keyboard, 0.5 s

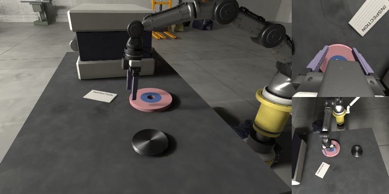R -51 337 640, -8 100 -2, -29 0 96, 80. Camera 1239, 1 49 87, 100 -2 0

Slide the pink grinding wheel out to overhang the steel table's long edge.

> a11 f29 s6 k1 q1 j3
